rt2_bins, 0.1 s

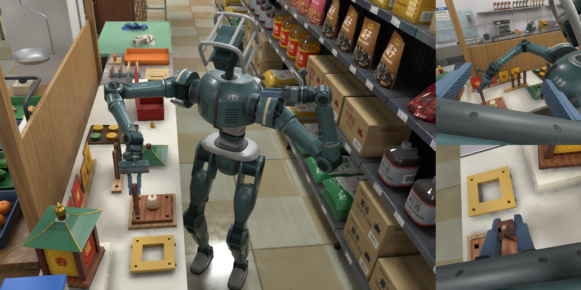R 578 -134 176, 57 37 -73, 55 -84 0, 19. L 236 233 548, 24 -97 -7, -93 -20 -32, 110. Base. Camera 1482 619 1154, -76 -35 -55, -43 90 4

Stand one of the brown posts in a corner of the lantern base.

0 128 128 127 128 128 128 233 128 128 128 128 128 128 0 128 128 128
